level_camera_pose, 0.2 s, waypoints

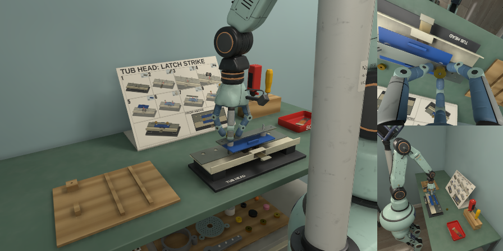R 107 311 668, -1 100 0, -94 -1 -35, 33, tips 0 -24 146, 21 12 146, -21 13 147. Base. Camera 422, -2 39 92, 100 4 0
R527578417499600500406499465033t500500500i500500500m500500500 B500500500

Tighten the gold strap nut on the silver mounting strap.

R527578417499600500435500424032i499500500
